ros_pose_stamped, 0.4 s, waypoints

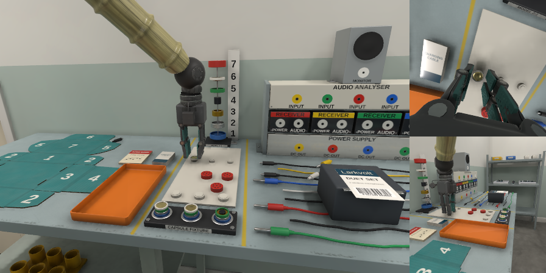R 683 -613 42, -1 0 -100, -45 -89 1, 29. Base. Camera 5 -450 316, 91 -27 -31, -29 -96 -3
pose: {position: {x: 0.6830, y: -0.6130, z: 0.0420}, orientation: {x: 0.973, y: -0.233, z: -0.004, w: 0.003}}
gripper: {position: 0.0293}
base: {forward: 0.0000, left: 0.0000, turn_left: 0.000}

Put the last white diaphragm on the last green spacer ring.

pose: {position: {x: 0.6826, y: -0.6135, z: 0.0324}, orientation: {x: 0.973, y: -0.232, z: -0.004, w: 0.003}}
base: {forward: 0.0002, left: 0.0000, turn_left: 0.000}
